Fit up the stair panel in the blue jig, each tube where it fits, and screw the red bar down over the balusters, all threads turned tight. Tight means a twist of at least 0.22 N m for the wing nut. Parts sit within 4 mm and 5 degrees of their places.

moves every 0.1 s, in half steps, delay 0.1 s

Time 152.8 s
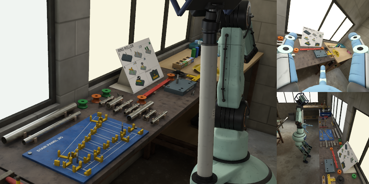C522 R596605685457507590590500543142t500418647i571541647m429541647e587552567

hold
B504502504
B513507514
B525515527
B536522538
B545527546
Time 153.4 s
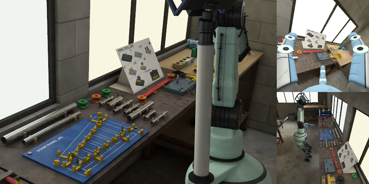C522 R583605687452507587588500548142t500418647i571541647m429541647e581552568

B550531553
B551531554
B548529551
B543526546
B534521537
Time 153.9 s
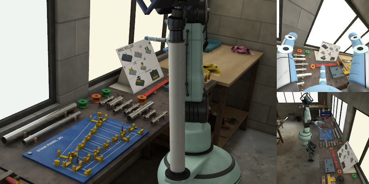C522 R529605690436507577577500564142t500418647i571541647m429541647e552552574

B522514524
B510506512
hold
hold
hold
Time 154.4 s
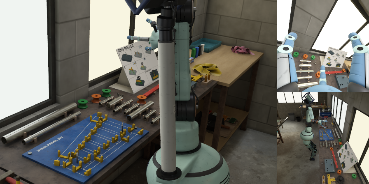C522 R513605689431507572573500569142t500418647i571541647m429541647e540552574

hold
hold
hold
hold
hold
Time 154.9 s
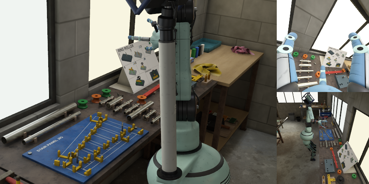C522 R513605689431507572573500569142t500418647i571541647m429541647e540552574

R479504502497492496500t500503500i497498500m503498500
R457508505496482494500t500512500i490494500m510494500
R436514506496472491500i490494500m510494500
R426518505495466488500t500510499i491495499m509495499
R420522502494466486500t500507499i491495499m509495499
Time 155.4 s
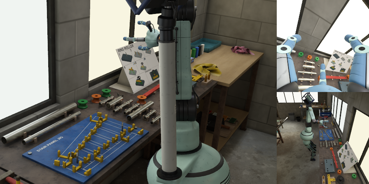C522 R502607690422513561561499579125t500429647i561535647m439535647e541552579

R420526499492466485500t500506500i490495500m510495500
R422528494492464485500t500505500i489494500m511494500
R426530491495464484500t500506500i489494500m511494500
R427532489495466484500t500507500i490494500m510494500
R428534488496466482500t500508500i490494500m510494500
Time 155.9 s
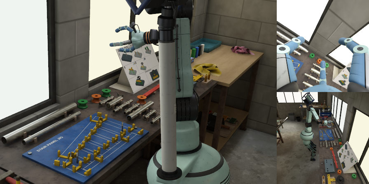C522 R480615688410528532532497595096t500439646i546527646m454527646e540554592

R431536485496468482500t500509500i490494500m510494500
R432540483497468480500t500509500i495497500m505497500
R435540482498468481500t500509500i496497500m504497500
R437542479498468481500t500511500i497498500m503498500
R439544478499468479500t500502500i496498499m504498499
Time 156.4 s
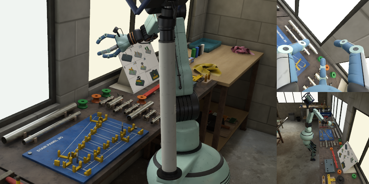C522 R462626683411545503502497600072t500452646i536521647m464521647e535558605

R439548478500468478500t500510498i484491496m516491496
R439550478503468477500t500502500i498499500m502499500
R444548478505470478500t500512498i489493497m511493497
R444550478505470478500t500501501i507504502m493504502
R446552479506472476500
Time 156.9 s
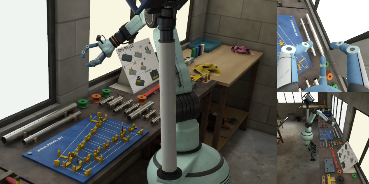C522 R446640676425563480472498596048t500463645i526515645m474515645e526565615

R444554478508472475500
R445554476510472476500
R447554477512474477500
R446554479514474478500
R444554478516474477500
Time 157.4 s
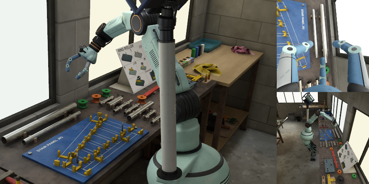C522 R432655670449580470448499585061t500461646i533519647m467519647e513575622

R444554478516476477500
R444552478518476478500
R441552479522476480500
R439554478523478481500
R438558477524480483500
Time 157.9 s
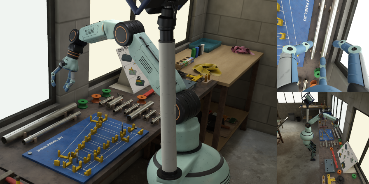C522 R417670665474594476429498570061t500461646i534519647m466519647e496588624

R434568475526480484500
R434574475528480485500
R437574474526482489500
R442568477524486492500
R454554481521490495500
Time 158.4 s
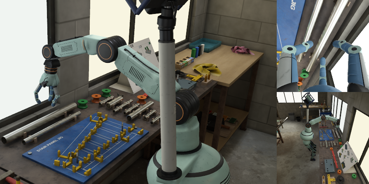C522 R400688659490599496417494556061t500461646i534519647m466519647e480605619

R467538485515492497500
R484520492
hold
hold
hold
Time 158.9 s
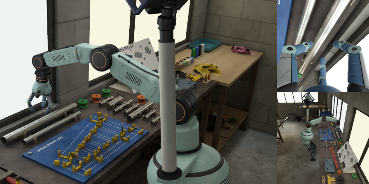C522 R394695656493600504415491551061t500461646i534519647m466519647e473613615

hold
R500522500
R503546499502498501500
R502562501
R497560501
R496550503
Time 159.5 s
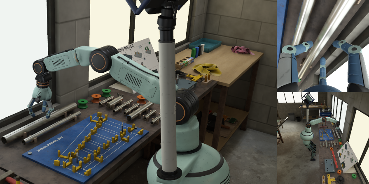C522 R394703656492600505414491550061t500461646i534519647m466519647e472616615

R497534501
R500518500
R500506500
hold
hold
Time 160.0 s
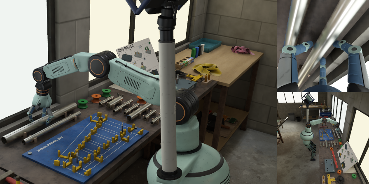C522 R393712657492600505414491550061t500461646i534519647m466519647e471621616

Rt500506500i495497500m505497500
Rt500501500i498499500m502499500
Rt500506499i491495498m509495498
Rt500499500i496498500m504498500
Ri496498500m504498500
Rt500499500i497498501m498501501
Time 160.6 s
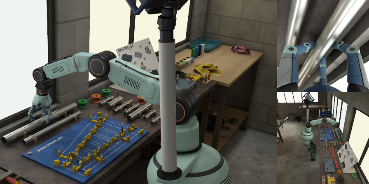C522 R394712657492600505414491550050t500464646i528516646m473516646e471621616

Ri496497500
Rt500504499i496497499m504497499
Rt500510498i490493496m513492496
Rt500516496i483489492m520489492
Rt500516495i483489491m517489492
Rt500518494i487488493m512489494
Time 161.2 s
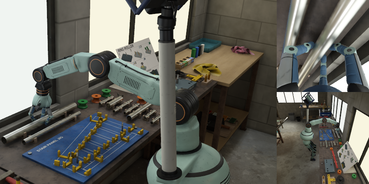C522 R393712657492600505414491550037t500466646i518514644m482514644e471621616

Rt500519494i493488496m505489497
Rt500518494i496488497m504489497
Ri496487497m504488497
hold
Ri496486496m503486496
